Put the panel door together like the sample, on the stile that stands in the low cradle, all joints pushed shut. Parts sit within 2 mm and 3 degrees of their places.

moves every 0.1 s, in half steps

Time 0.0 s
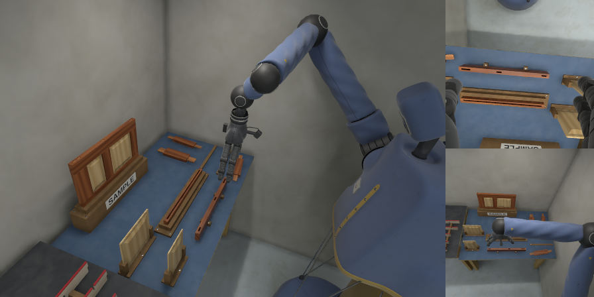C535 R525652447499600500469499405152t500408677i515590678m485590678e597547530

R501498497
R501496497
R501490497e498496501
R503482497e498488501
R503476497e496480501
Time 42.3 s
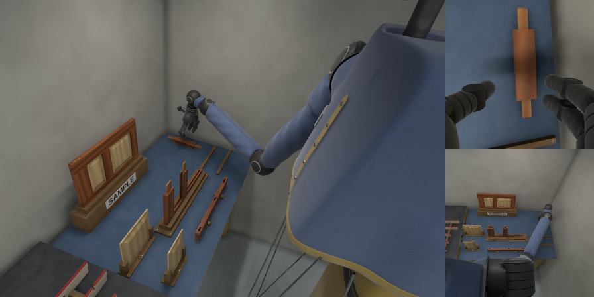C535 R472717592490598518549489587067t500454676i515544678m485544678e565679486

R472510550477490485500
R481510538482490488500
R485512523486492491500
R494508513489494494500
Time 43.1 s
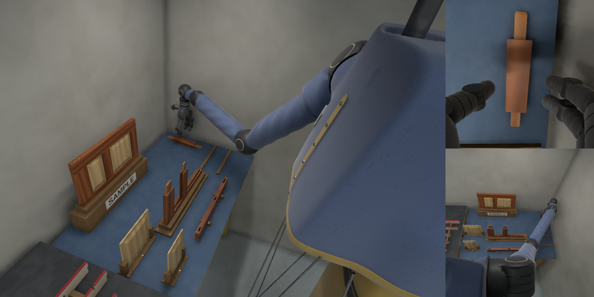C535 R467721601500600500540500592067t500454676i515544678m485544678e550665501

hold
hold
hold
R501492497
hold
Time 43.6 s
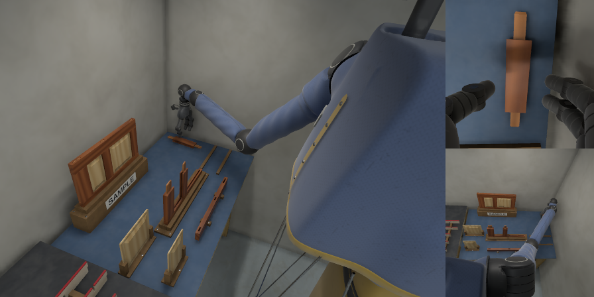C535 R467721601500600500540500592067t500454676i515544678m485544678e550665501

hold
hold
R502524493t500498500i500502500m500502500
R499548487
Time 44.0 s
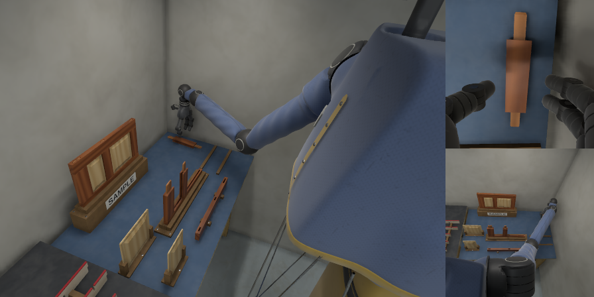C535 R467722601500600500540500591067t500454676i515544678m485544678e550666501

R499558486i500502500
R498546490t500504500i500496500m500496500
R502538493i500495500
R503532497t500505500m500495500
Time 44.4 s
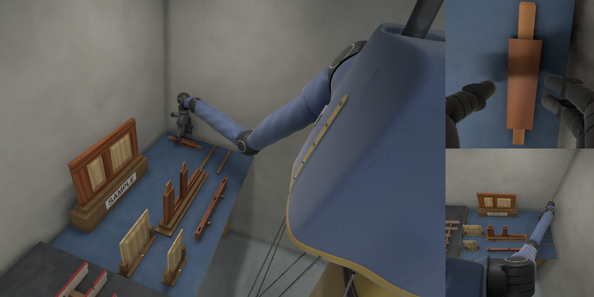C535 R466734599501600500540500591064t500456676i515542678m485542678e552667500

R502524499t500505500i500495500m500495500
R501516497t500505500i500495500m500495500
R501506497t500505500i500495500m500495500
Rt500505500i500495500m500495500
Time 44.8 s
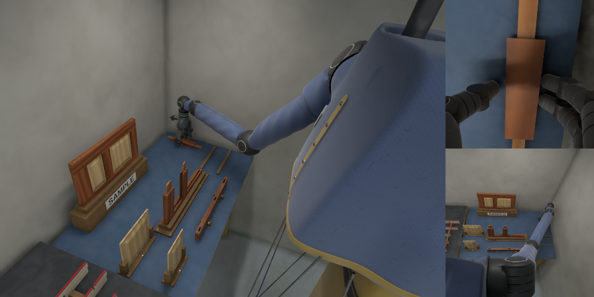C535 R466738599500600500540500591054t500461676i515537678m485537678e552667501

Ri500495500m500495500
Rt500505500i500495500m500496500
Rt500505500i500495500m500495500
Ri500495500m500496500
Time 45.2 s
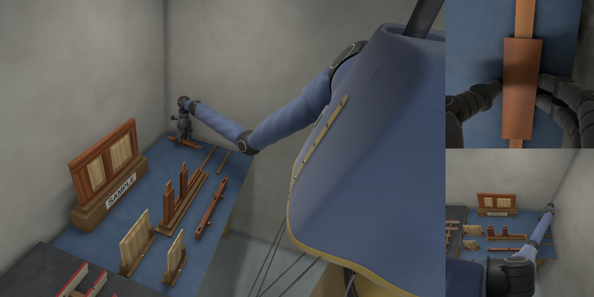C535 R466738599500600500540500591046t500464676i515533678m485533678e552667501

Rt500505500i500495500m500496500
Rt500501500i500500501m500500501
Rt500509498i500495499m500494499
Rt500517495i500488497m500488497
Rt500523492i500483494m500483494
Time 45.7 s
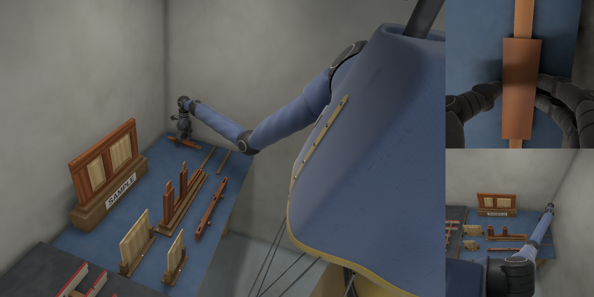C535 R466738600500600500540500591040t500468676i515530678m485530678e552667501

Ri500483495
R502496495t500522493i500482495m500482495
R502478495
R502456495
R504438488513500501500
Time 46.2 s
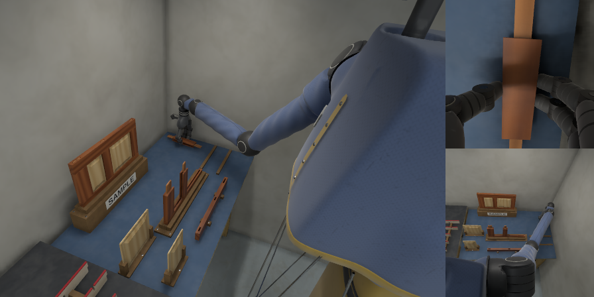C535 R466736599500600500540500591039t500468676i515529678m485530678e552667500

R509432475527500504500
R518436454534500510500
R524440441535500518500
R528446431535498523500
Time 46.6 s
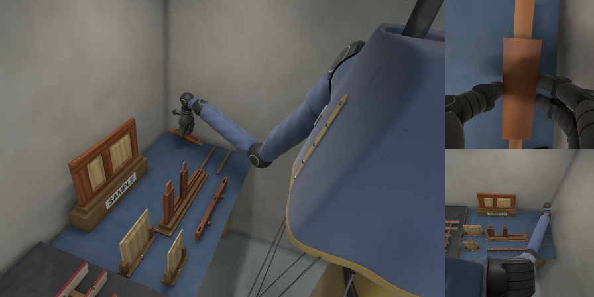C535 R469721592493597522542483589039t500468676i515529678m485529678e569678490

R533448427534498527500
R537452421531496531500
R540454417528494534500e634540421
R543452412526492539500e626536399
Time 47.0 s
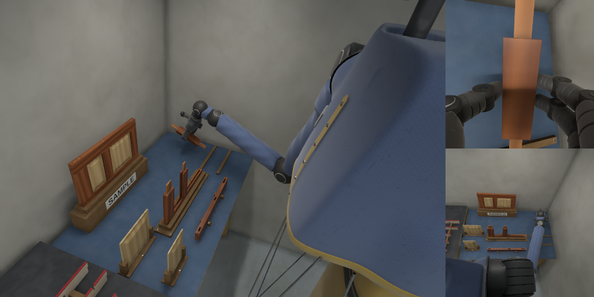C535 R476711577473586543544471585039t500468676i515529678m485529678e598688478

R545452407523492542500
R549454401522490545500
R554456397522488549500e622512346
R557458394521488552500e631496352
